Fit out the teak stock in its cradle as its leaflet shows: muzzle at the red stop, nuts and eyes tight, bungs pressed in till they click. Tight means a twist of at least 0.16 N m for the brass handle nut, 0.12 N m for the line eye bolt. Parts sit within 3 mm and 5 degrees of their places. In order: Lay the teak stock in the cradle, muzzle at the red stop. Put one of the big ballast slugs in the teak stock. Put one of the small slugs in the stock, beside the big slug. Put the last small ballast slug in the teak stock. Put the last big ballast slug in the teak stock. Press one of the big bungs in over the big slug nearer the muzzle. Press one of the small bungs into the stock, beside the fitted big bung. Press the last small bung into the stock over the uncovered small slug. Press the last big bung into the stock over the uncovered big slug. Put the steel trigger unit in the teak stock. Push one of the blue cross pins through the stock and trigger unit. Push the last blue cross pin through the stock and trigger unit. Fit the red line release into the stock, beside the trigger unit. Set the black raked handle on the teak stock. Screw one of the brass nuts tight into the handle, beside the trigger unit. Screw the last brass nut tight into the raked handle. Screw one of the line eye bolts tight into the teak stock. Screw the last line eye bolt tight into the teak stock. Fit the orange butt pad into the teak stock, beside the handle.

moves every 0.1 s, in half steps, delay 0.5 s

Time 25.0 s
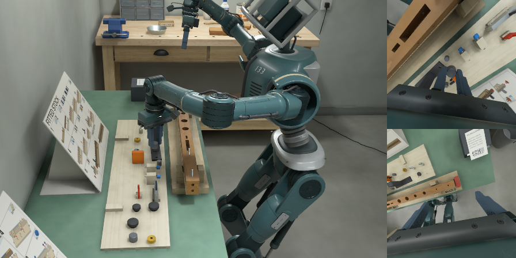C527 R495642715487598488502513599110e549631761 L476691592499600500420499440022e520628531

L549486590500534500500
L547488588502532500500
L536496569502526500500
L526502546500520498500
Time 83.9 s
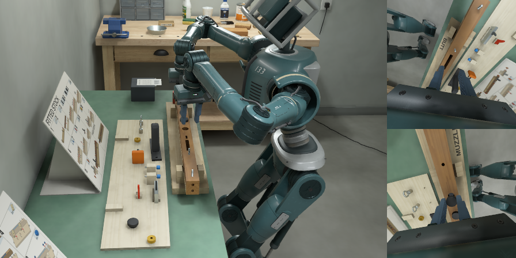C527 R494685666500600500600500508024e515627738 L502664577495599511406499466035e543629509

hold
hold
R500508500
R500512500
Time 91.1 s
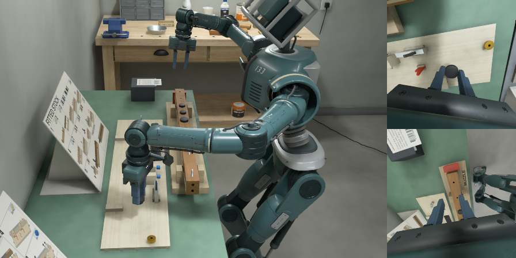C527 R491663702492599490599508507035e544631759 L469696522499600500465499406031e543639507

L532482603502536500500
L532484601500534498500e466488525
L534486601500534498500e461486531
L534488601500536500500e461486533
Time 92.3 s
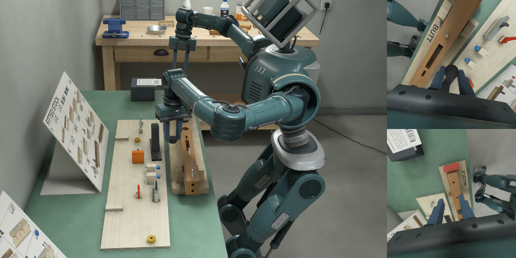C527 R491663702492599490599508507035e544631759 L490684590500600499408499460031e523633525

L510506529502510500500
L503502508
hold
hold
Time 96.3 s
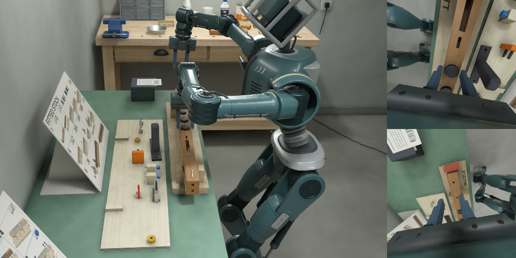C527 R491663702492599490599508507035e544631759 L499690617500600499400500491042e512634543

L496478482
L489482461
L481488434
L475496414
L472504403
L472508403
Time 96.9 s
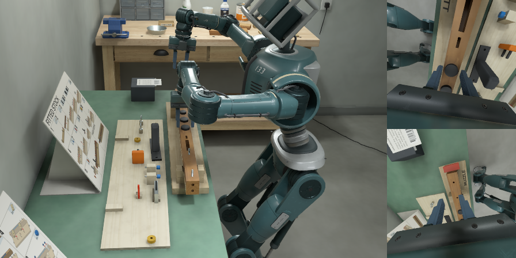C527 R491663702492599490599508507035e544631759 L499688617500600499400500491040e512633543

L472510403500500500500
L472512403
L472514403
L472516403
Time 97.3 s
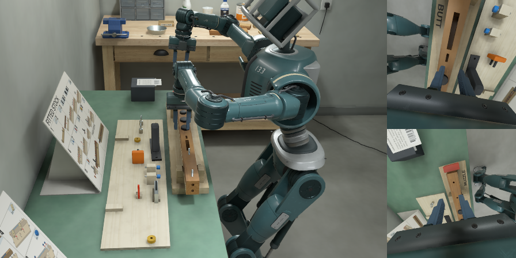C527 R491663702492599490599508507035e544631759 L494685601500600499400500491032e520634528

L474516404
L474518406
L472518405500500502500e538506473
L473520409e530502480
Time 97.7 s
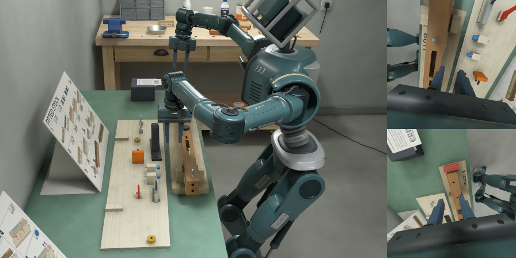C527 R491663702492599490599508507035e544631759 L489687582500600500400500491032e529636519

L478518424
L484516447500500500500
L492510473
L497504492
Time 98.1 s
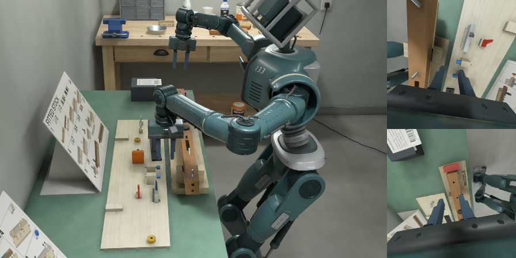C527 R491663702492599490599508507035e544631759 L483691561500600500400500491032e538639510

hold
hold
hold
hold
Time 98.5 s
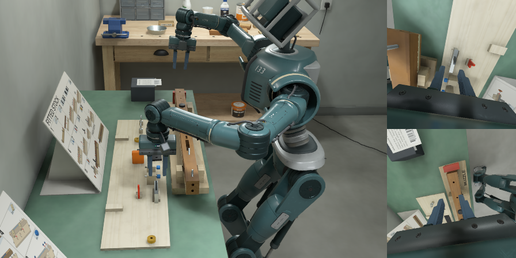C527 R491663702492599490599508507035e544631759 L478695544500600500400500491032e544640507

hold
L500518500
L500538498
L500544498
L500540498
L500530500
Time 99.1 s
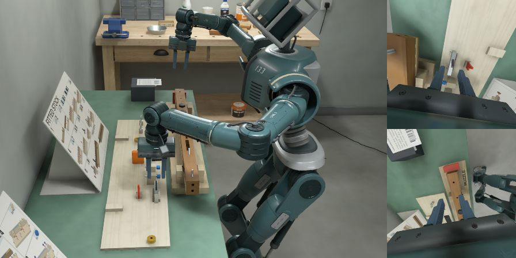C527 R491663702492599490599508507035e544631759 L478696543500600500400500491032e544640507

L500522500
L498512500
L500504500
hold
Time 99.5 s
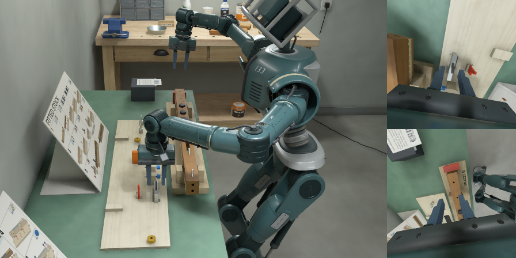C527 R491663702492599490599508507035e544631759 L478704543500600500400500491032e544643507

L500500500500500500468
hold
L500500500
hold
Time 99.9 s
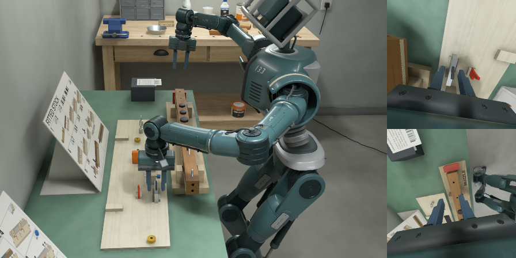C527 R491663702492599490599508507035e544631759 L478707543500600500400500491032e543644507

hold
hold
hold
hold
L500482500
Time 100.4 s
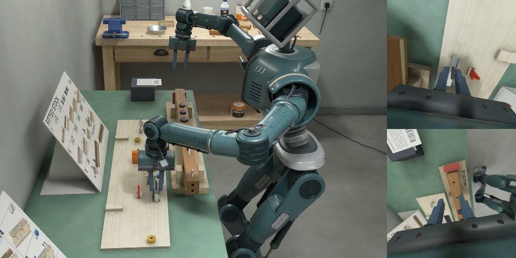C527 R491663702492599490599508507035e544631759 L478707543500600500400500491011e543644507

L502464502
L509448515
L518440530
L526438546
L533438559
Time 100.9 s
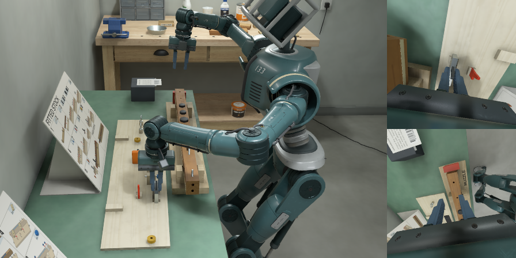C527 R491663702493599490599508507035e544631759 L478706543500600500400500491010e543644507

L537440567e489474507
L538444571e485472511
L540450574e481474514
L542456574
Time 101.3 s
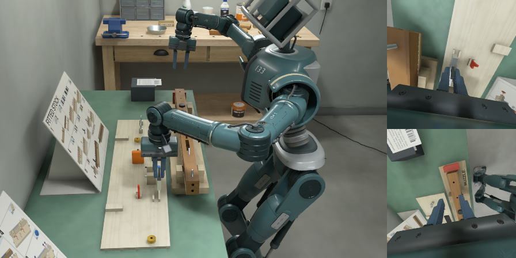C527 R491663702492599490599508507035e544631759 L481694549500600500400500491010e544640507

L544462576
L544470578
L538488571
L531506559
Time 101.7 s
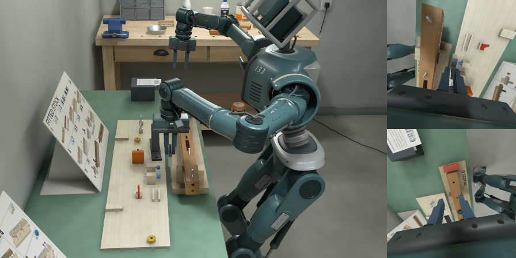C527 R491663702493599490599508507035e544631759 L490681564499600500400499491010e540634509

R500500500 L521522538
L510530519
L503522506
hold
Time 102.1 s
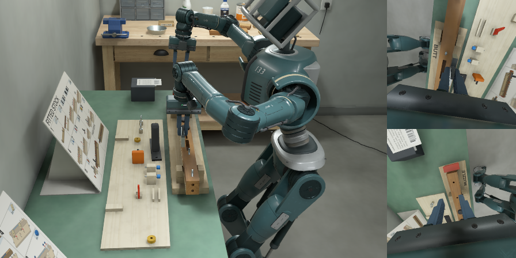C527 R491663702492599490599508507035e544631759 L499675581499600499400499491010e534630515

hold
L500500500
hold
hold
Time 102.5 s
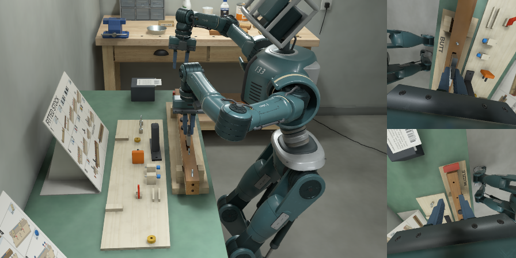C527 R491663702493599490599508507035e544631759 L502680586500600500400500491010e531632517

hold
L498510500
L498518500
L498516500
L500508500
L500506500
L500506500
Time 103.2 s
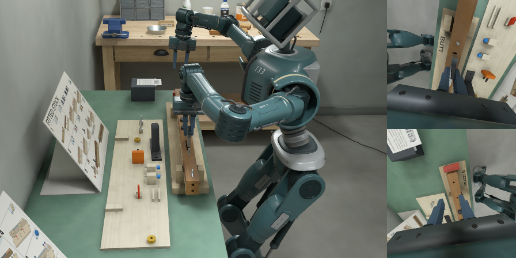C527 R491663702492599490599508507035e544631759 L502680586500600500400500491010e531633517

L500504500
hold
hold
L500510498
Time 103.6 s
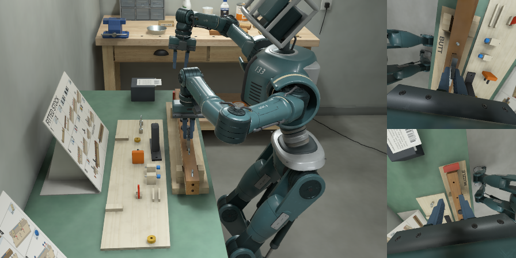C527 R491663702492599490599508507035e544631759 L501683586500600500400500491010e531634517

L500520498
L500524500
L500522502e500502498
L500516500
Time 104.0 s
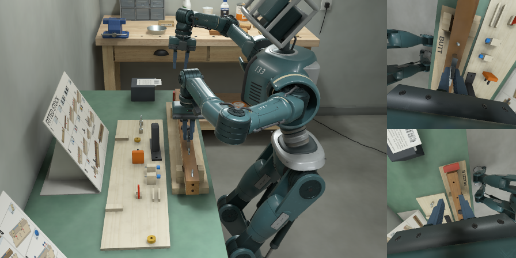C527 R491663702492599490599508507035e544631759 L502684586500600500400500491010e531634517

L500508500
L500506500
hold
hold
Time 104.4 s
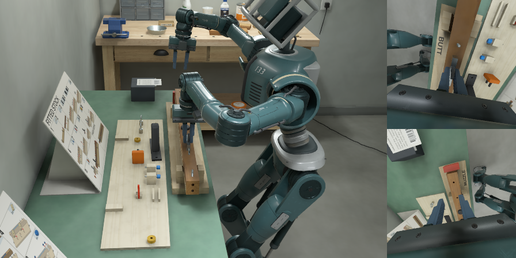C527 R491663702492599490599508507035e544631759 L501688586500600500400500491010e531636517

L500500500500500500515
L500500500500500500511
hold
hold
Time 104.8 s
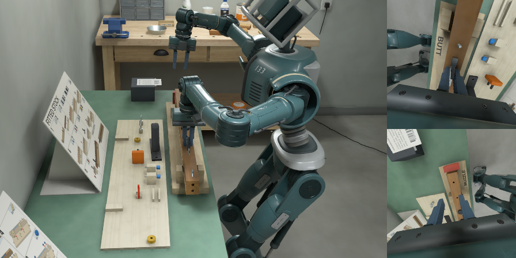C527 R491663702492599490599508507035e544631759 L502690586500600500400500491010e531636517

hold
hold
L500486500
L500470500
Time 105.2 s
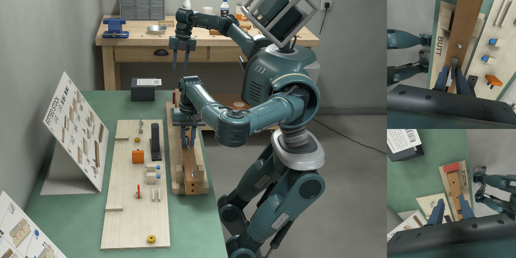C527 R491663702492599490599508507035e544631759 L502690586500600500400500491021e531636517

L500456500
L498450500500498500511
L492458497500482500500
L483470493500466498500
L475486488502452498500
L471496488502442500500
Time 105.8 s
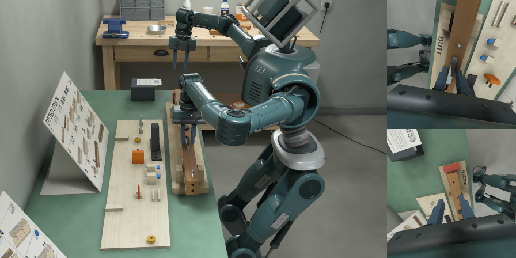C527 R491663702492599490599508507035e544631759 L502686586500600500400500491021e531634517

L469504485502440502500
L469508485502440502500
L469514485502440500500e500498502
L469518487500440500500
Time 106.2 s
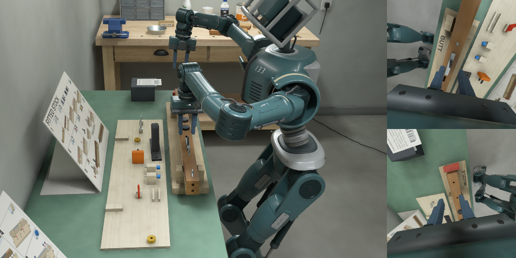C527 R491663702492599490599508507035e544631759 L499678585500600500402500478032e531631517

L469520487500440502500
L469526487502440502500
L467532485502440502500
L469540485500440502500
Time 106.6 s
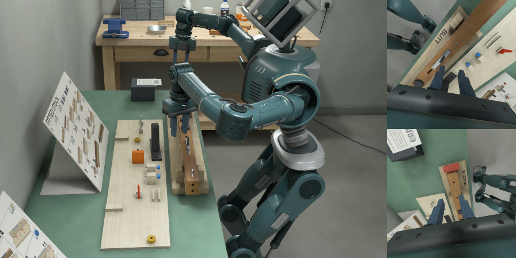C527 R491663702492599490599508507035e544631759 L492679582499600501425500434032e531631517

L469554487500440502500
L471566488500446502500
L481564490500464502500
L492552495500482500500
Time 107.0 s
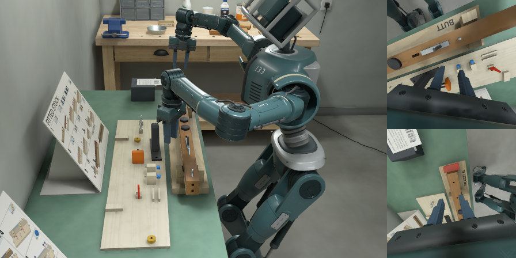C527 R491663702492599490599508507035e544631759 L486683579498600501457500410032e531632517

L498528500e498506502
Le500496500
L500500500
hold
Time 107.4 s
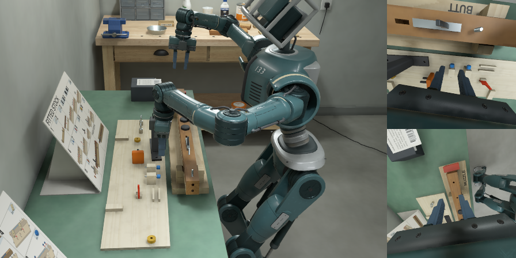C527 R491663702492599490599508507035e544631759 L479697576497600500504500400032e529639518

hold
hold
hold
L500514500
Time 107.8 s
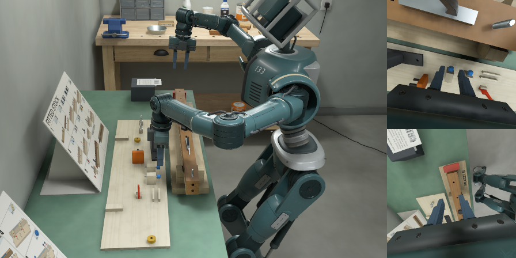C527 R491663702492599490599508507035e544631759 L478702576497600500509500400032e528639519

L500530500
L502536500
L500530500
L500516500
L500506500
hold
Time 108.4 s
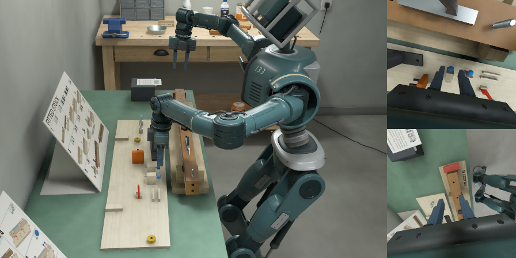C527 R491663702492599490599508507035e544631759 L478704576497600500508500400032e528641519

L500500500500500500468
hold
hold
hold
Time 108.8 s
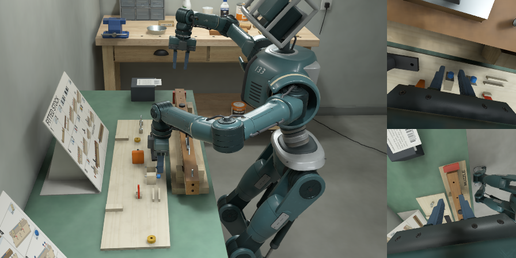C527 R491663702492599490599508507035e544631759 L479709576497600500508500400032e528643519

hold
hold
hold
hold
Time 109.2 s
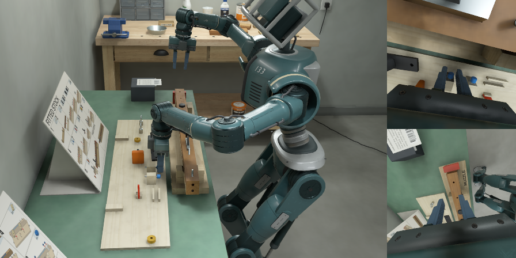C527 R491663702492599490599508507035e544631759 L479710576497600500508500400014e528643519

L516500501
L532500503
L544502504
L548502504
L538498503
L536492503
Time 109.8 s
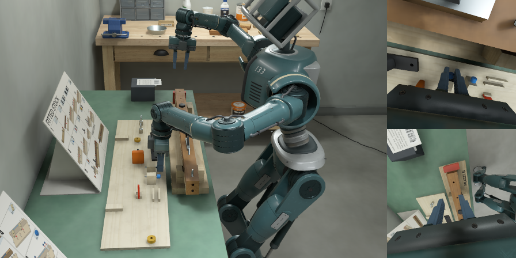C527 R491663702492599490599508507035e544631759 L479710576497600500508500400012e528643519

L524484504
L504476502
L498470502
L500458500
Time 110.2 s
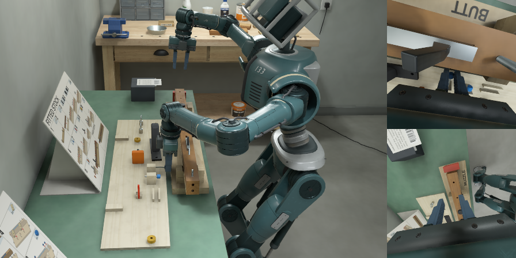C527 R491663702493599490599508507035e544631759 L486709576494600499509500400012e532643515

L504438500e504466498
L508420503
L519408510
L535406519
